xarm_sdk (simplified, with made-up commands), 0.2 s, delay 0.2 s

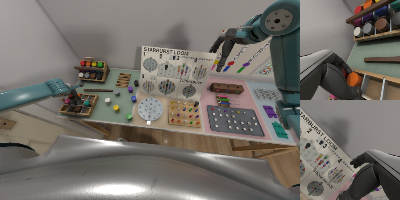R 495 -222 331, 0 0 -100, 100 0 0, 96, tips 15 -12 123, 21 106 124, 4 106 125. L 411 522 49, 0 0 -100, -61 -79 0, 25, tips 15 -19 125, 15 -75 125, 7 -43 69. Base. Camera 115 8 604, 49 6 -87, 11 -99 0
right.set_servo_cartesian([495.0, -222.0, 331.0, 180.0, 0.0, 90.0])
right.set_gripper_position(850)
right.move_thumb(15.1, -12.0, 123.1)
right.move_index(21.2, 105.6, 124.3)
right.move_middle(4.1, 106.3, 125.3)
left.set_servo_cartesian([410.8, 522.4, 48.8, -179.8, 0.0, -37.9])
left.set_gripper_position(219)
left.move_thumb(14.8, -19.3, 124.6)
left.move_index(15.1, -74.7, 125.4)
left.move_middle(6.6, -43.3, 68.6)
base.move(0.0, 0.0, 0.0)

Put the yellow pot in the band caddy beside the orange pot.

right.set_servo_cartesian([494.8, -221.7, 331.3, 180.0, 0.0, 90.0])
right.move_thumb(15.0, -12.0, 123.1)
left.set_servo_cartesian([408.0, 508.3, 73.3, -179.8, -0.1, -37.9])
left.set_gripper_position(226)
left.move_thumb(15.0, -18.5, 124.6)
left.move_index(15.1, -75.1, 125.3)
left.move_middle(6.6, -43.3, 73.3)
base.move(0.0, 0.1, 0.0)
